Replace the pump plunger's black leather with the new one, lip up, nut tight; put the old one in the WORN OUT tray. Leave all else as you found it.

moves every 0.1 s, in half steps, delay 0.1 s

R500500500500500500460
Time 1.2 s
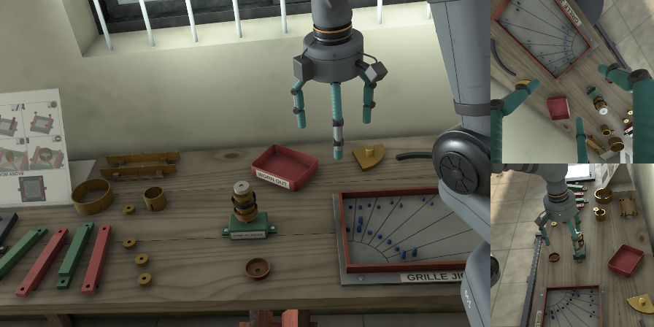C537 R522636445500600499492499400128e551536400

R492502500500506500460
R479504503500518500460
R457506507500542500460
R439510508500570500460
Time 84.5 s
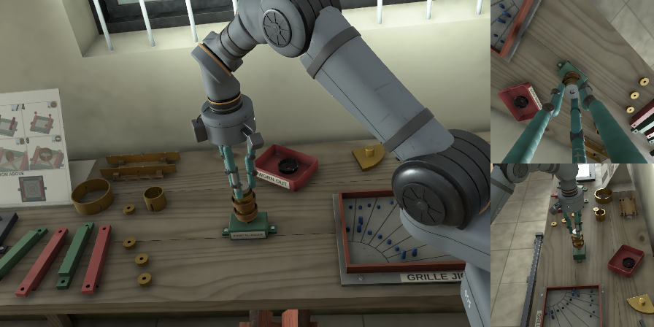C537 R472666451501600499456500410031e507562413

R500500500501616501500
R501500501501616501500
R501500501501616501500
R501500501503616500500
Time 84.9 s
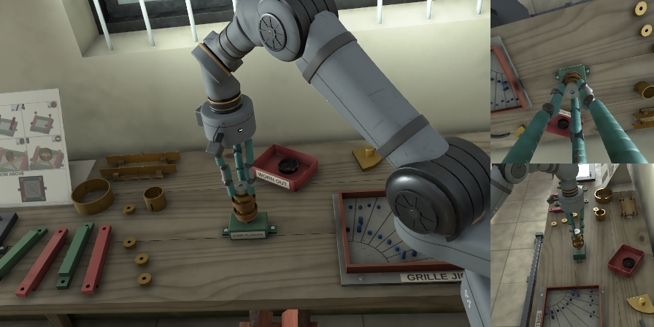C537 R472666451500600499403500477031e506563412

R501500501503616500500
R501500501503618500500
R501500501503616500500
R501500501503616500500
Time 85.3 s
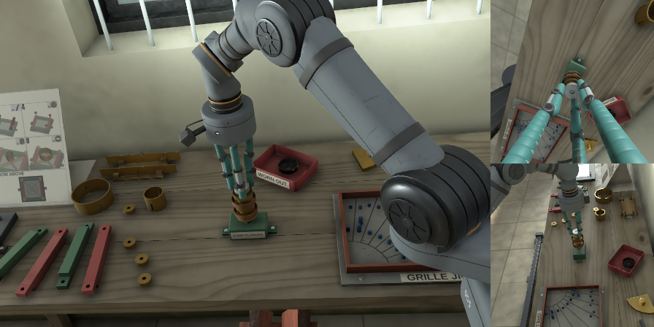C537 R472666451500600499422501562031e505565410

R501500501503614500500
R501500501501614499500e497502494
R501500501501616499500
R501500501501616499500
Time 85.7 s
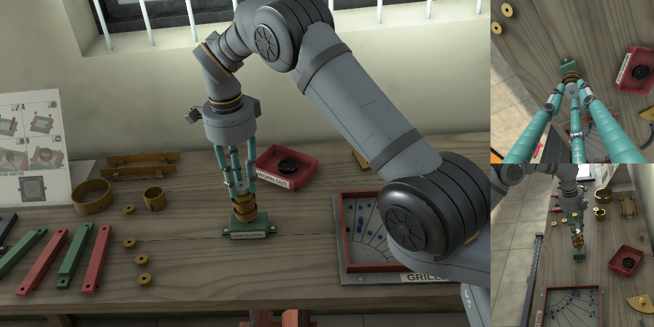C537 R472666451500600499498501600031e504566409

R501500501501616499500
R501500501501616499500
R501500501501612499500
R501500501500572500500
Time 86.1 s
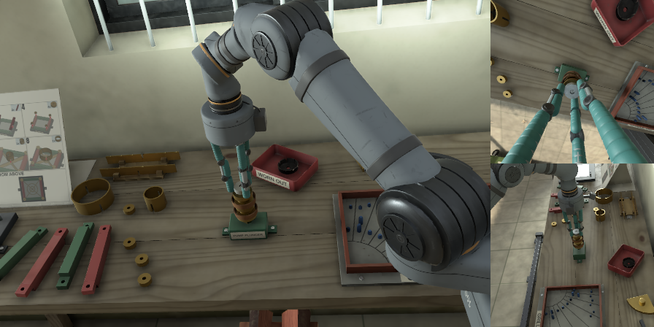C537 R472666451500600500572500569031e503568407

R501500501500532500500
hold
hold
R501500501500508500538
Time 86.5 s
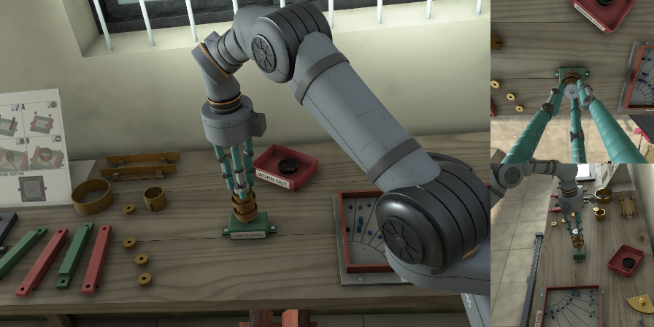C537 R472666451500600499580500561032e503568407

hold
hold
hold
hold
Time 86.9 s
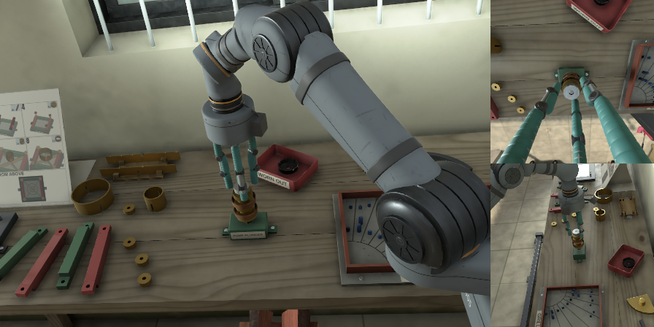C537 R473666451500600499581500558056e503568407

hold
hold
hold
R500498500
R499488499
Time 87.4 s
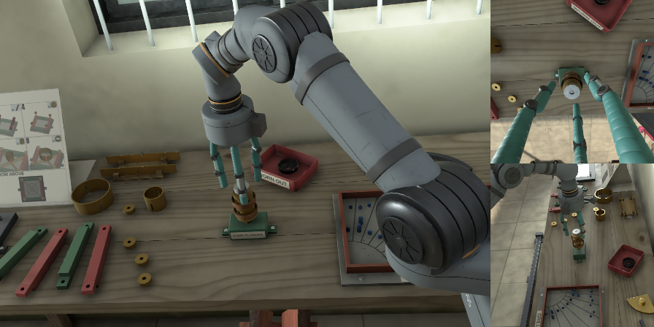C537 R472666451500600499581500558070e503568407

R500474500
R503450497
R509430492
R521424478
